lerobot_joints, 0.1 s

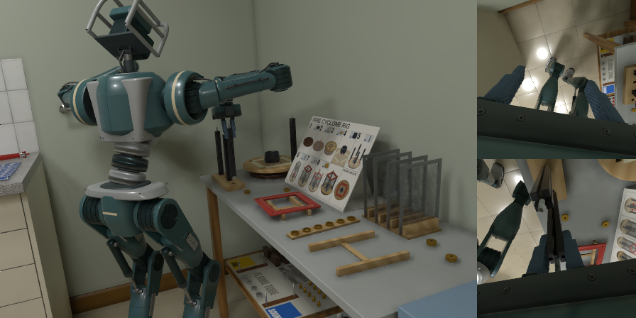R joints 103 54 -99 128 102 -97 28, 319 -220 975, -14 -15 -98, 72 -70 0, 20. L joints 95 64 -70 121 -75 110 78, 359 266 1070, 0 0 -100, 30 -95 0, 91. Torso joints 379. Base. Camera -1104 -954 1251, 87 43 -23, 43 -90 -8
{"right_j1.pos": 102.6, "right_j2.pos": 54.5, "right_j3.pos": -98.9, "right_j4.pos": 128.3, "right_j5.pos": 102.0, "right_j6.pos": -97.3, "right_j7.pos": 27.6, "right_grip.pos": 18, "left_j1.pos": 94.7, "left_j2.pos": 63.9, "left_j3.pos": -69.8, "left_j4.pos": 121.1, "left_j5.pos": -75.2, "left_j6.pos": 109.6, "left_j7.pos": 77.7, "left_grip.pos": 82, "t1.pos": 378.9, "forward.pos": 0.0, "left.pos": 0.0, "turn_left.pos": 0.0}

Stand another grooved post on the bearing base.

{"right_j1.pos": 107.0, "right_j2.pos": 53.4, "right_j3.pos": -94.6, "right_j4.pos": 123.7, "right_j5.pos": 107.8, "right_j6.pos": -103.2, "right_j7.pos": 22.1, "right_grip.pos": 0, "left_j1.pos": 94.7, "left_j2.pos": 63.9, "left_j3.pos": -69.9, "left_j4.pos": 121.1, "left_j5.pos": -75.2, "left_j6.pos": 109.6, "left_j7.pos": 77.7, "left_grip.pos": 82, "t1.pos": 378.9, "forward.pos": -0.2, "left.pos": -0.2, "turn_left.pos": 0.0}
